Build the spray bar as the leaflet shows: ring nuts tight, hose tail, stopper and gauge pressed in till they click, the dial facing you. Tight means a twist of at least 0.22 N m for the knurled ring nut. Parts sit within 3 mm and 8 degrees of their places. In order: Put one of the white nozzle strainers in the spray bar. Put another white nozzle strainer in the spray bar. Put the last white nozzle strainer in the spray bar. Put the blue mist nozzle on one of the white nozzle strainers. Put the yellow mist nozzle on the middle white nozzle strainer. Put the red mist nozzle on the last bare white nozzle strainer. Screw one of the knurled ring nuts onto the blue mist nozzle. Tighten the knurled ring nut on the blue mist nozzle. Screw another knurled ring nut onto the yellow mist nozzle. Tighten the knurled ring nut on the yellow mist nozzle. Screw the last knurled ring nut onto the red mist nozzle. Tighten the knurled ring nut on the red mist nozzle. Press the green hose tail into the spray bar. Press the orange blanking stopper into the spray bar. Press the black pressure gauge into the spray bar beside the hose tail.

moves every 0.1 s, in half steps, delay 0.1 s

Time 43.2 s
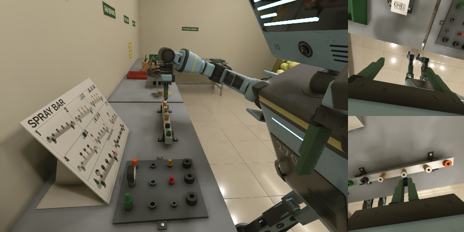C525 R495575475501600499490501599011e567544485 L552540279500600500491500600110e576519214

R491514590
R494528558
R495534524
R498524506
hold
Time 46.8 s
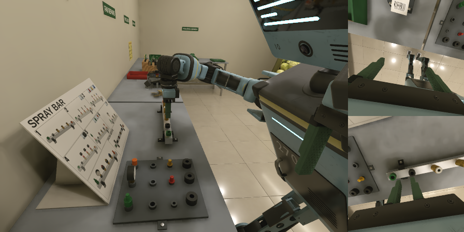C525 R500580415500600501490499600025e548542473 L552540279500600500491500600110e576519214

R509520396e444496446
R509520396e446498444
R511522394e444498434
R511522394
R509524400
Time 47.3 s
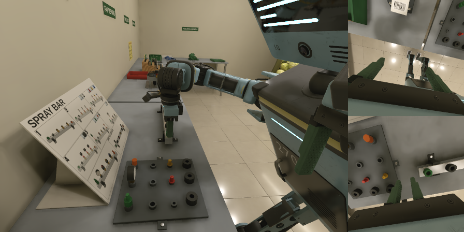C525 R502586386500600500490500599025e532541456 L552540279500600500491500600110e576520214

R507534408
R506540434
R503544468
R500534492
hold
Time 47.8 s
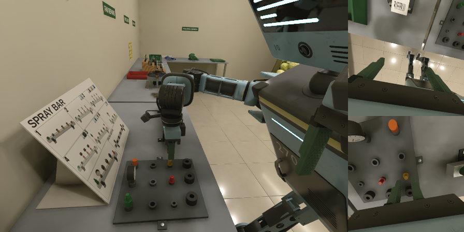C525 R504596371501600500490500600025e525546444 L552540279500600500491500600110e576520214

hold
R500500500
hold
R500508502
R498518502e500504500
R498526502e500504500
